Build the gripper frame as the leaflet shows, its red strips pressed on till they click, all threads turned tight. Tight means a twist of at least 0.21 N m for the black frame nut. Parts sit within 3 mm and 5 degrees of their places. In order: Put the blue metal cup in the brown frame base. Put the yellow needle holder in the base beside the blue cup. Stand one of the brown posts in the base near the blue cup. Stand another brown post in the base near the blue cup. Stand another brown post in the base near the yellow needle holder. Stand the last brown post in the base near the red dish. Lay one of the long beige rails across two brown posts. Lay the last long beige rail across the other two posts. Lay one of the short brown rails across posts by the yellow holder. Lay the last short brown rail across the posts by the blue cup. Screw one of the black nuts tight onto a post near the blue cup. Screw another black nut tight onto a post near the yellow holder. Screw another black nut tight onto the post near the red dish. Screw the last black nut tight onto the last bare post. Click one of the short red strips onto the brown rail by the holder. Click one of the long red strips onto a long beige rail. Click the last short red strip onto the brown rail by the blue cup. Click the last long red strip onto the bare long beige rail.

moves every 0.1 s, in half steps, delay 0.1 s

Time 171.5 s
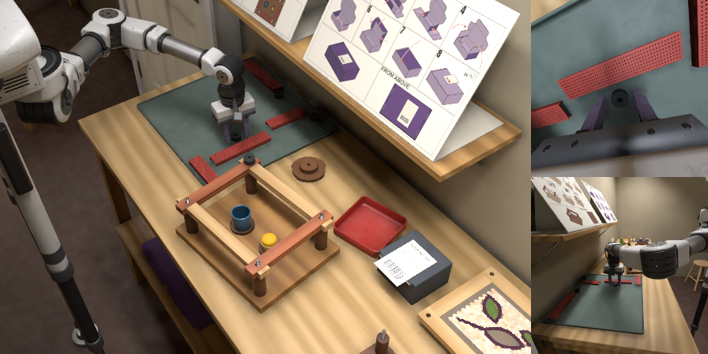C545 R464803589500600501410501457046e382733625

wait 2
R502498499500500500470
hold
R500500500
hold
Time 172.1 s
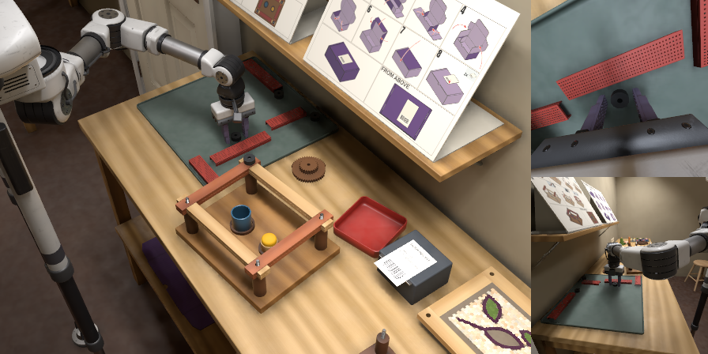C545 R464803589501600501410501457042e381734625

hold
hold
R500490500
R500472500e498494501
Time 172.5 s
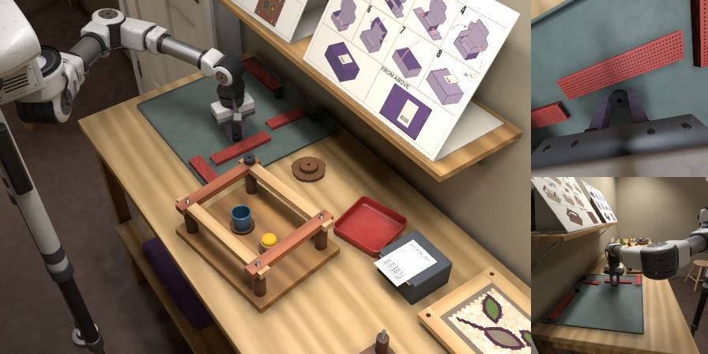C545 R464803589501600501410501457029e381734625

R500460500
R500460500
R500470500
R500486500
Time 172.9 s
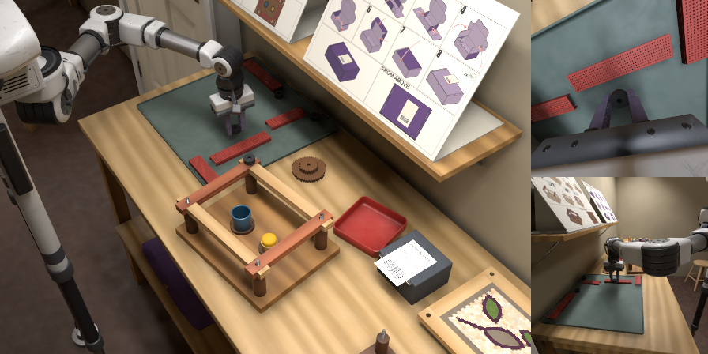C545 R464795588501600501410501457029e381731626

hold
hold
R500490488500496500500
R497478473500492500500
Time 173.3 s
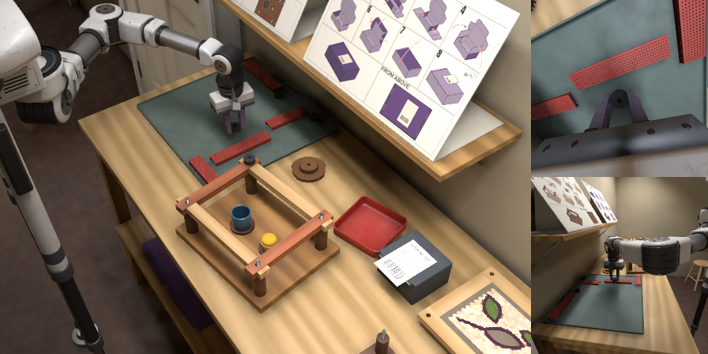C545 R464794588501600501410501457029e381730626

R497466446500484500500
R495460420498474501500
R495454404498468501500
R496452399500468500500
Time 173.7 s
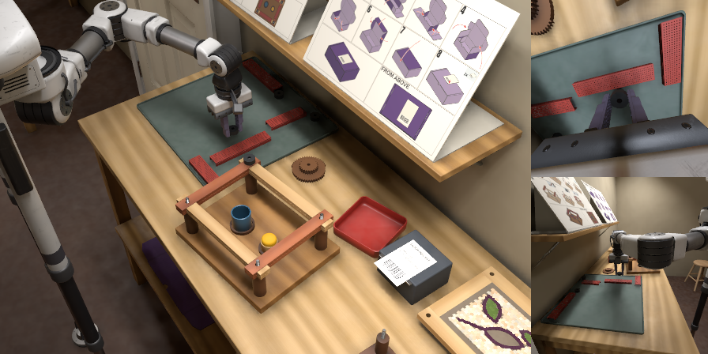C545 R463787575500600500417501444029e385727625

R497452396500468500500
R498454395498466501500
R500456394498464501500
R503456395500462500500
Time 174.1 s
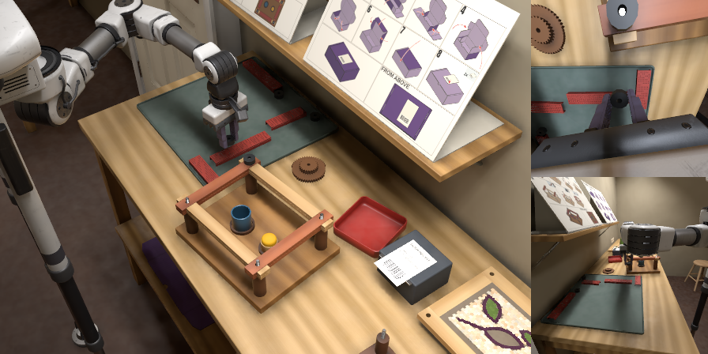C545 R462777554500600500433501426029e398722620

R506460393500460500500
R508464391498456501500e581476445
R512470391498452501500e581480438
R518474390500448500500
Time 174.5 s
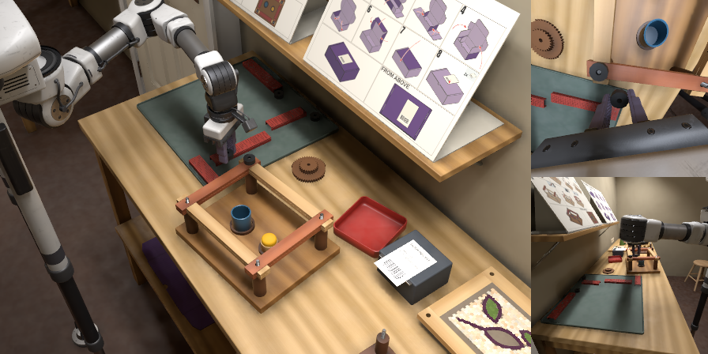C545 R463769531500600500458500409029e414716610

R526480390500444500500
R528488390500442500500
R531496391499440498500
R536500391499440498500
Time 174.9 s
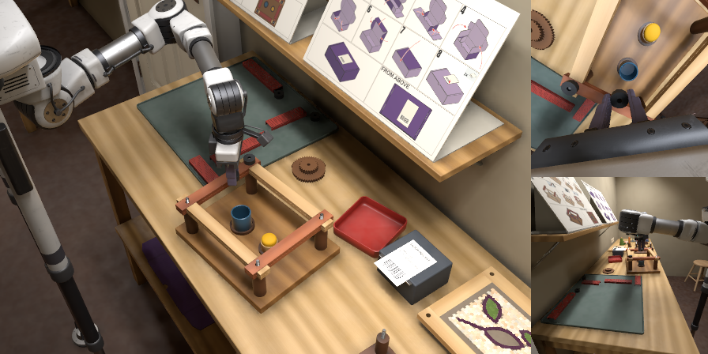C545 R468765508499600501497501400029e431710593

R537502392499442498500
R536502391500446500500
R533504390500448500500
R533502390499452498500
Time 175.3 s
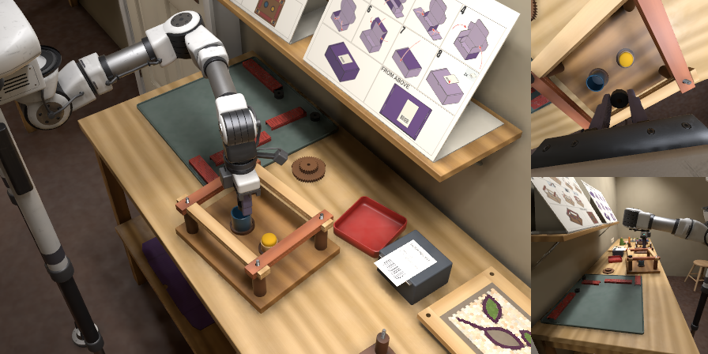C545 R475765484499600500537501407029e443707572

R528498390501456497500
R526496394501460497500e522504395
R519498410499474498500
R513500433
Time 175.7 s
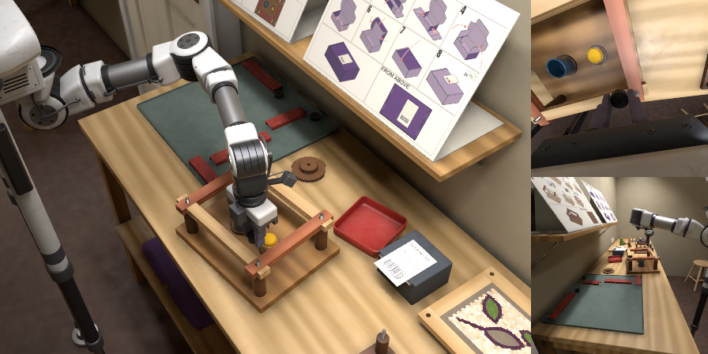C545 R480765462500600501563501423029e449707549

R507510462500498500500
R503520486
R502518499
hold
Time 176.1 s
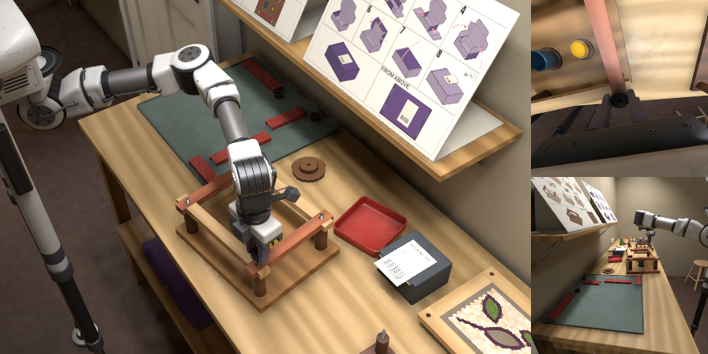C545 R482767455500600501565501424029e450709539

hold
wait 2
R497508499
R497516499
R498518501498500501500
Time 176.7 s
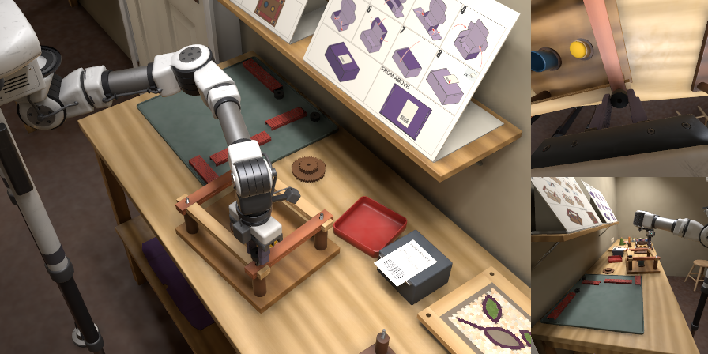C545 R481768455500600500565500424029e450710540

R500516500
R500514500
R500514500500508500500
R500508500500546500500
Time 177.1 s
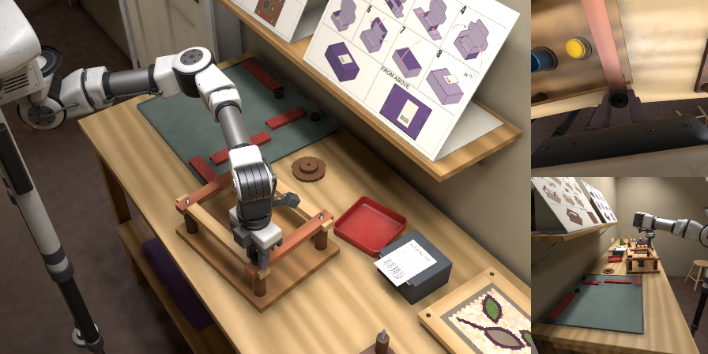C545 R481772455499600500565500424029e450711540

R500504500499586498500
R500504500499610498500
R500504500500616500500
R500504500500616500500
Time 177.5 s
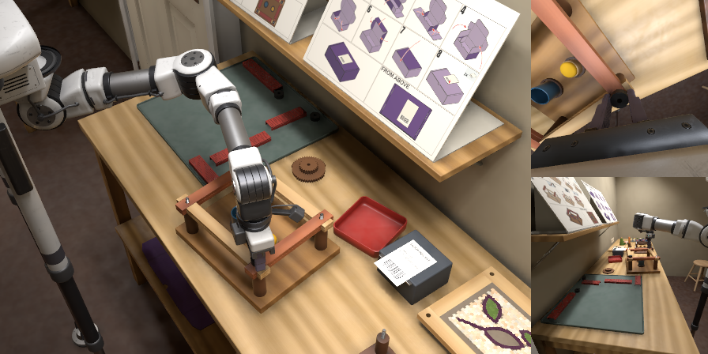C545 R481772455500600500519500402029e451713540

R500504500498614501500
R500504500498616501500
R500504500498616501500
R500504500498616501500
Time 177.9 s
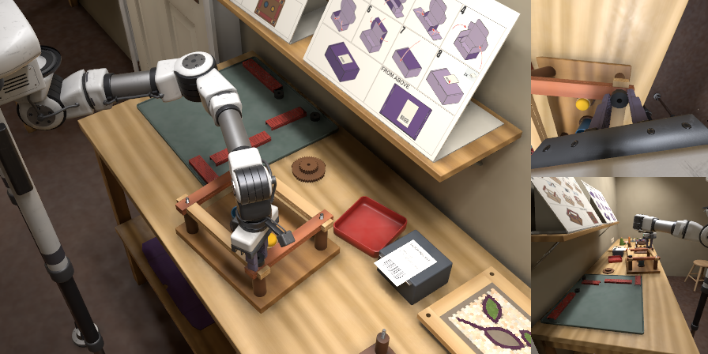C545 R481772455500600500441500419029e451714540

R500504500498616501500
R500504500498616501500
R500504500498616501500
R500504500499616503500
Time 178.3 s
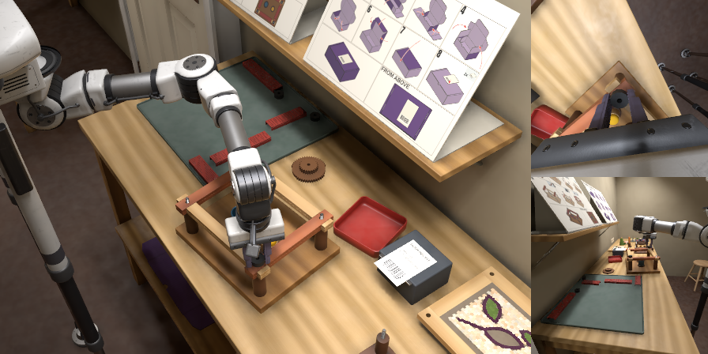C545 R481772455500600500401500489029e451716540

R500504500499614503500
R500504500499614503500
R500504500501616502500
R500504500500616500500e502514499
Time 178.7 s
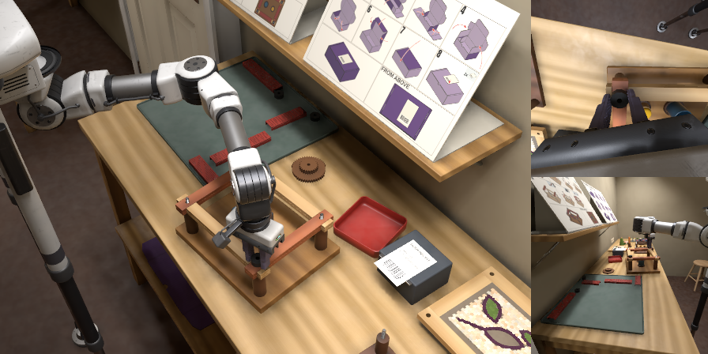C545 R481772455500600500424500565029e451717540

R500502500501616502500
R500502500501616502500
R500502500500616500500
R500502500500614500500
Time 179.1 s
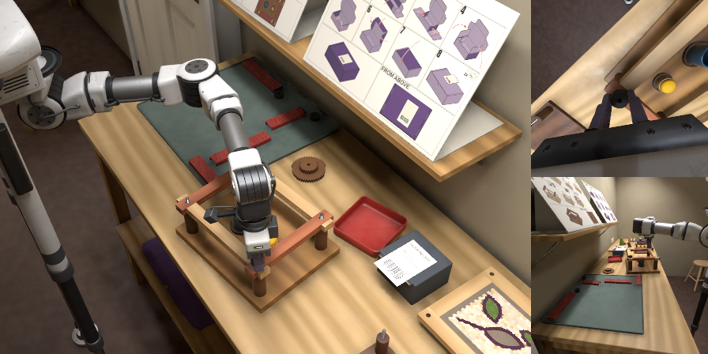C545 R481773455500600500496500600029e451719540

R500502500500614500500
R500502500500614500500
R500502500500608500500
R500502500500570500500
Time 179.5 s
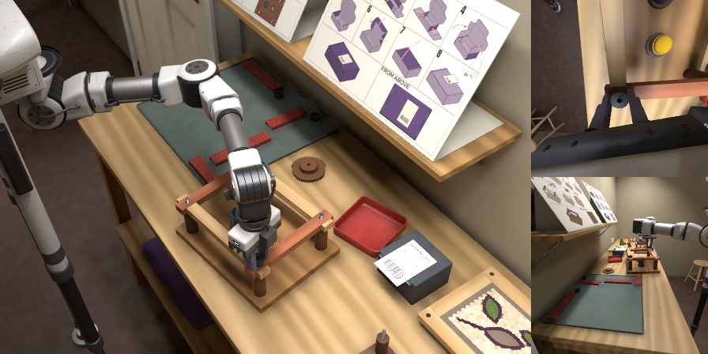C545 R481773455500600500571500571029e451719541

hold
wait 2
R500502500500500500510
R500502500500500500508
hold
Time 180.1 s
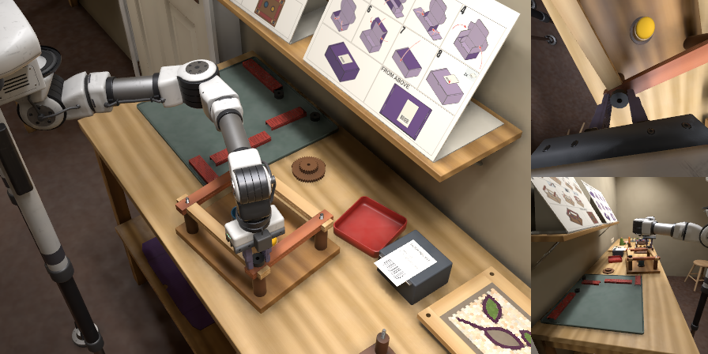C545 R481773455500600500589500546029e451720541

hold
hold
hold
R500500500500476500500
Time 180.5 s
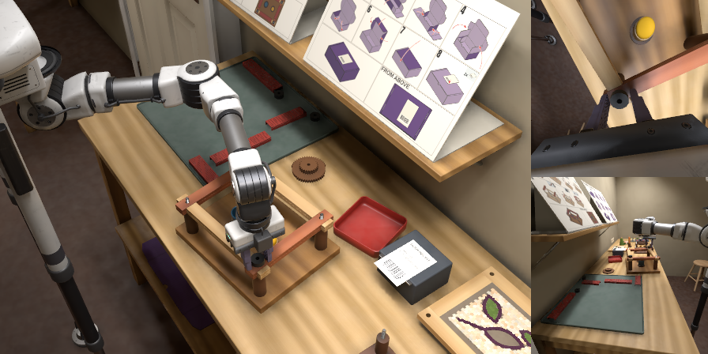C545 R481773455500600500589500546037e451720541

R500500500500432500500
R500500500500398500500e501500497
R500500500500386500500
R500500500500384500500
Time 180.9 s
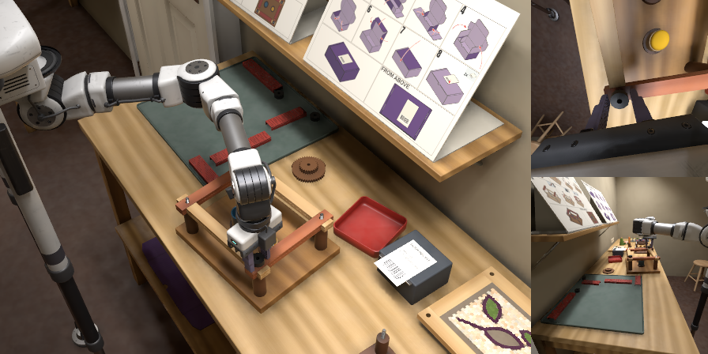C545 R481773455500600500563500578037e451720541

R500500500500384500500
R500500500500384500500
R500500500500384500500
R500500500500384500500
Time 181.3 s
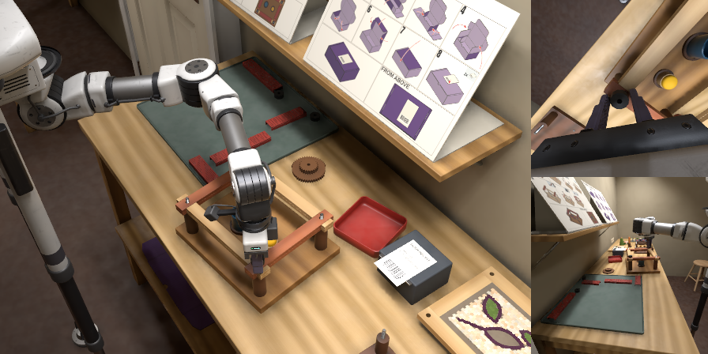C545 R481773455500600500484500599037e451719541

R500500500500384500500e500500500
R500500500500384500500
R500500500500384500500
R500500500500386500500
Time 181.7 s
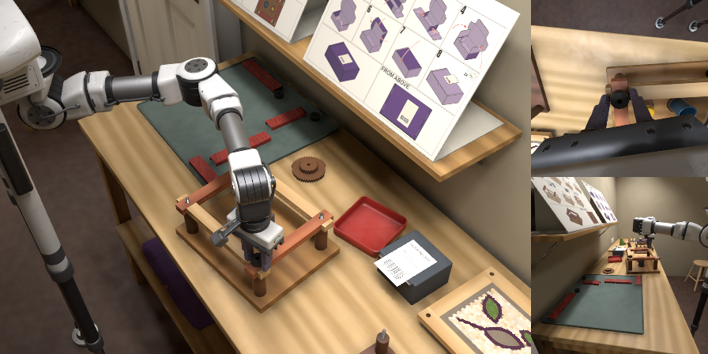C545 R481773455500600500416500555037e451718540

R500500500500386500500
R500500500500384500500
R500500500500384500500
R500500500500384500500
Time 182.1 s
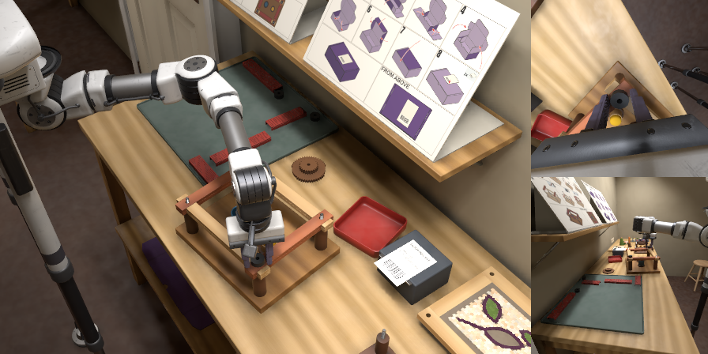C545 R481773455500600500403500475037e451716540

R500500500500384500500
R500500500500384500500
R500500500500386500500
R498500501500386500500e500496500
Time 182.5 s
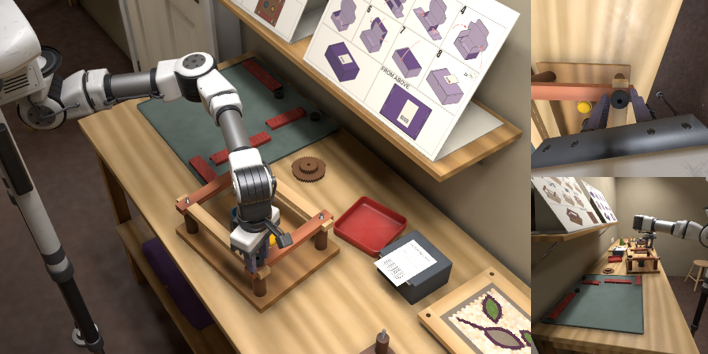C545 R481773455500600500454500411037e451714540

R498500501500384500500
R500500500500384500500
R500500500500384500500
R500500500500384500500
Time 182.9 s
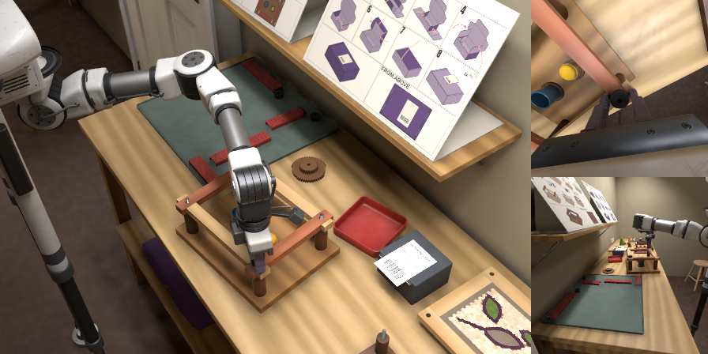C545 R481773455500600499534500406037e451713541

R500500500501384502500
R500500500501384502500
R502500499502386499500
R500500500502410499500
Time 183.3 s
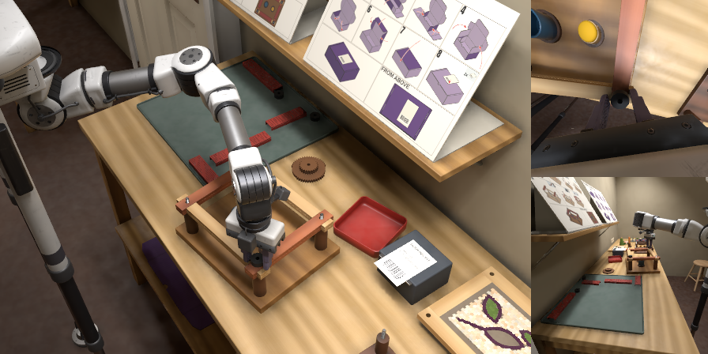C545 R481773455500600499593500463037e450710540

R500500500500454500500
hold
hold
hold
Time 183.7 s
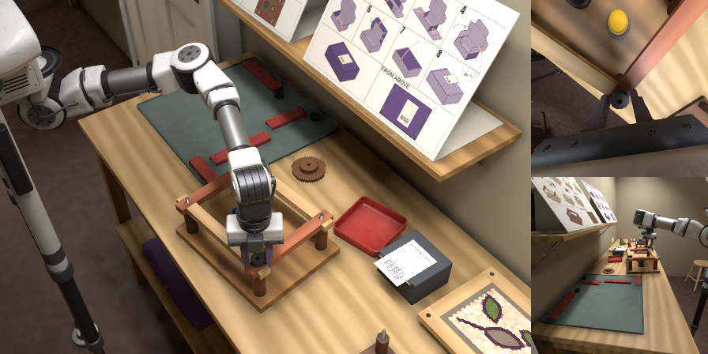C545 R481773455500600500600500503037e450708540

R500500500500500500479
hold
hold
hold
hold
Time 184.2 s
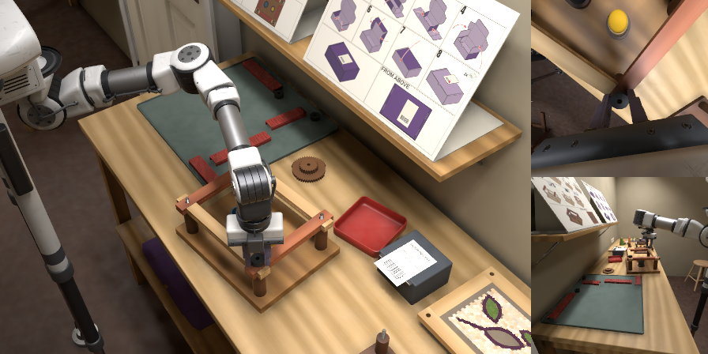C545 R481773455500600500600500503028e450709540

hold
R500500500500526500500
R500500500500570500500e504518500
R500500500500602500500
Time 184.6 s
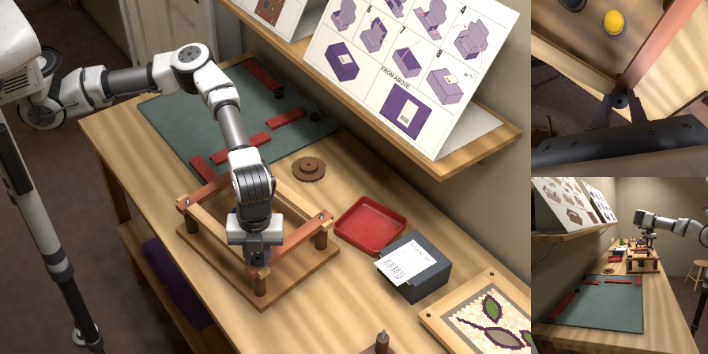C545 R481773455500600500599500489028e450709540

R500500500500614500500
R500500500500616500500
R500500500500616500500
R500500500498616501500
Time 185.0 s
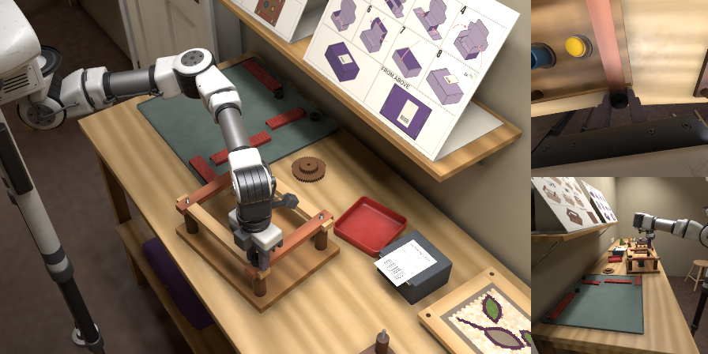C545 R481773455500600500561500420028e450712540

R498498501498616501500
R498498501500616500500
R498498501500616500500
R498498501500616500500
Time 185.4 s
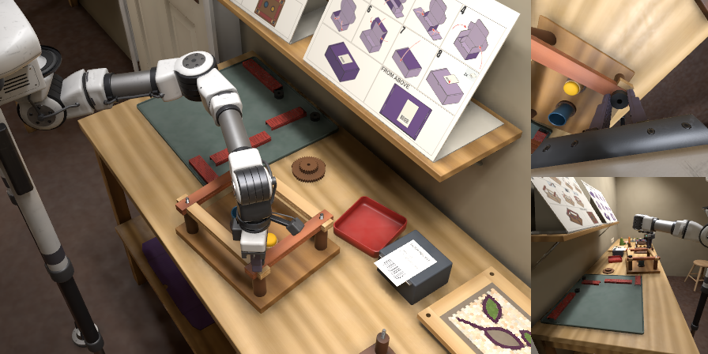C545 R481773455500600500482500402028e451714540

R498498501500616500500
R498498501498616501500
R498498501498616501500
R498498501500616500500
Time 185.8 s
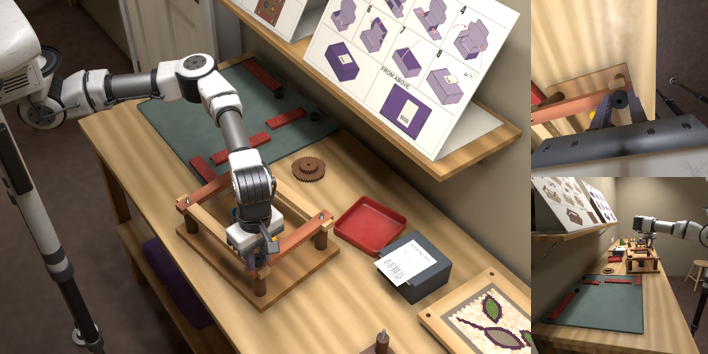C545 R481773455500600500415500448028e451716540

R498498501500616500500
R498498501501616502500
R498498501500616500500e502514499
R500498500500616500500
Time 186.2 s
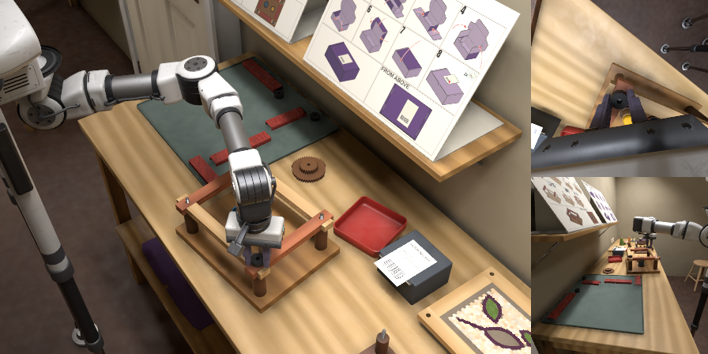C545 R481773455500600500404500528028e451717540

R500498500500616500500
R500498500500616500500
R500498500500616500500
R500498500500616500500
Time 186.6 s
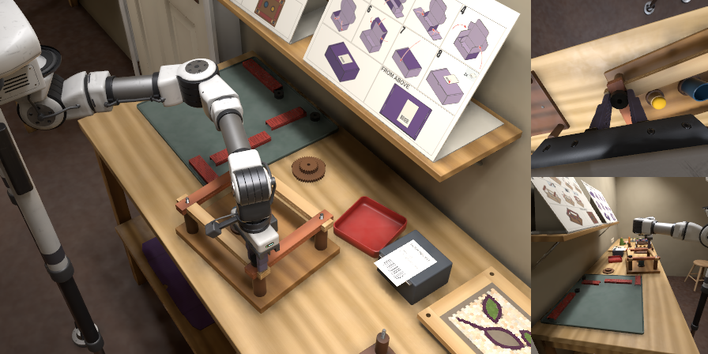C545 R481773455500600500456500590028e451719540

R500498500500616500500
R500498500500616500500
R500498500500616500500
R500498500500616500500
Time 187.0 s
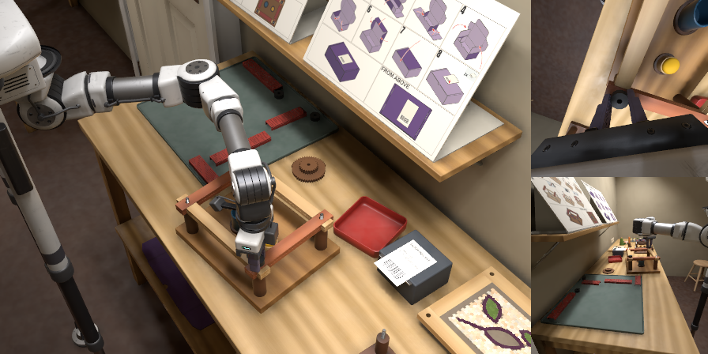C545 R481773455500600500538500593028e451719541

R500496500500618500500
R500496500500592500500
R500496500500546500500
hold
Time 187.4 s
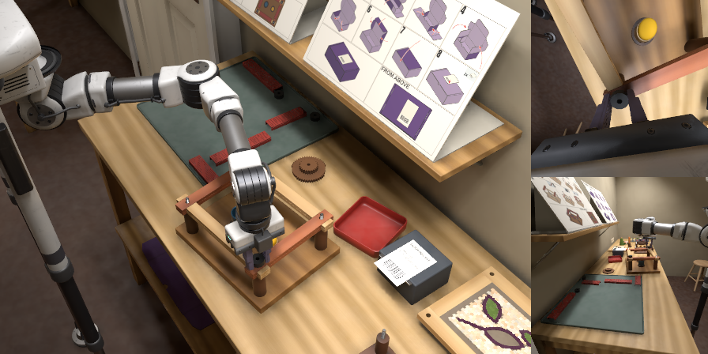C545 R481773455500600500589500545028e451720541

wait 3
R499494498
hold
R499492498
hold
hold
R499492498500502500510
hold
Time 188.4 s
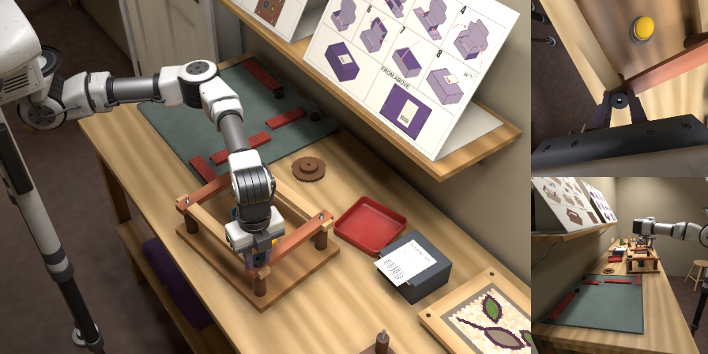C545 R481773455500600500590500544028e451720541

hold
hold
hold
hold
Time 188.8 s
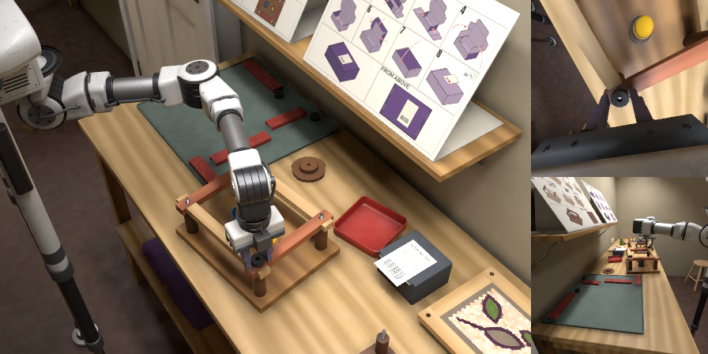C545 R481772454500600500590500544038e451719540

R501504502500474500500
R499502503500430500500e502508499
R498500501500398500500
R500502500500386500500
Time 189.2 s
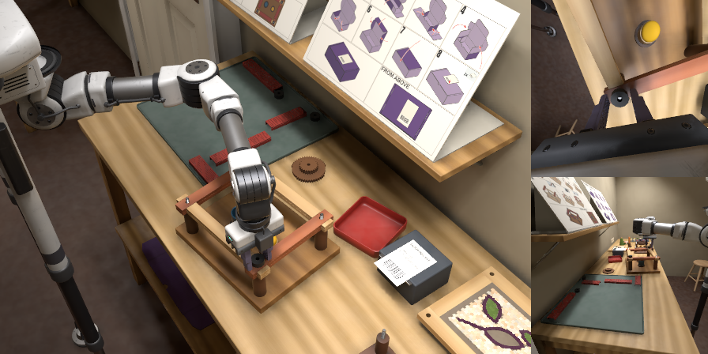C545 R481772455500600500578500562038e451720540

R500502500500384500500
R500500500500384500500
R500500500500384500500
R500500500500384500500
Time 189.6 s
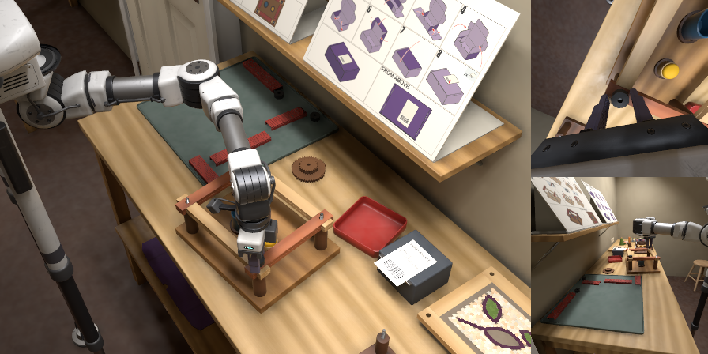C545 R481772455500600500507500600038e451719540

R500500500500384500500
R500500500500384500500
R500500500500386500500
R500500500500386500500
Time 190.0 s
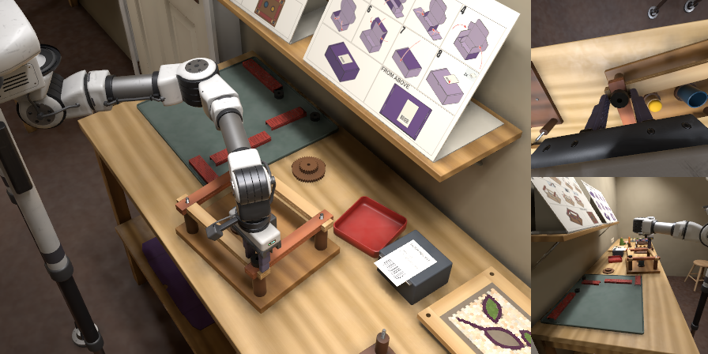C545 R481772455500600500430500572038e451718540

R500500500500384500500
R500500500500384500500
R500498500500384500500
R500498500500384500500
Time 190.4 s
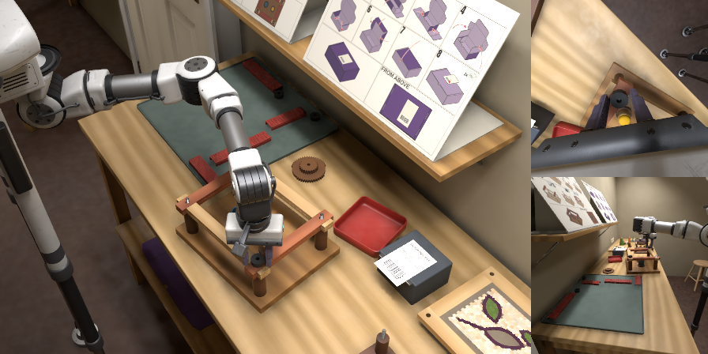C545 R481773455500600500400500497038e451717540

R500500500500384500500
R500502500500384500500
R500500500500384500500
R500498500500384500500
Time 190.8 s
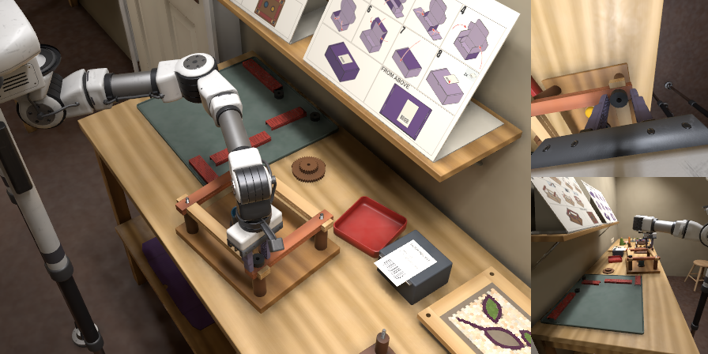C545 R481772455500600500435499424038e451715540

R500498500502384499500
R500500500502384499500
R500502500500384500500
R500500500500386500500
